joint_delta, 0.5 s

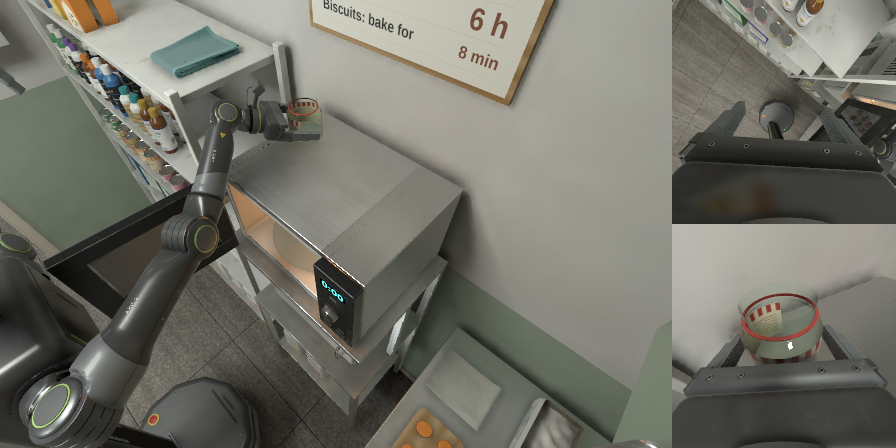R joints 99 -9 26 -39 -73 -128, 821 -24 1473, 86 -41 -31, -44 -90 0, 110. L joints 28 137 79 -42 108 34, 313 487 1584, 27 -5 -96, 53 -83 20, 110. Torso joints 864. Camera 326 -611 2011, 44 44 -79, 69 -72 -2

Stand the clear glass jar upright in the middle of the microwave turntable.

R501500499500500500463
